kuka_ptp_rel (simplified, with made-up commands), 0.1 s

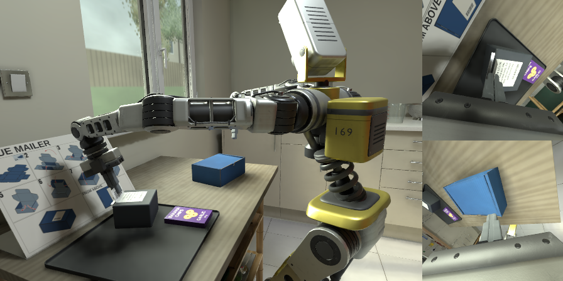R joints 103 25 -114 58 -40 85 16, 522 -120 170, -28 41 -87, 10 -88 -46, 0. L joints 98 61 -115 47 -64 97 123, 430 519 105, -23 -26 -94, -61 -71 35, 0. Torso joints 380. Base. Camera -329 790 403, 73 -65 -20, -67 -74 -3

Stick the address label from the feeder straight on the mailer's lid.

R: PTP_REL {A1 0.04, A2 0.11, A3 0.00, A4 0.16, A5 -0.01, A6 -0.05, A7 0.02}
L: PTP_REL {A1 1.60, A2 1.00, A3 0.08, A4 2.14, A5 -0.63, A6 0.74, A7 1.39}
L: GRIP(0.3)
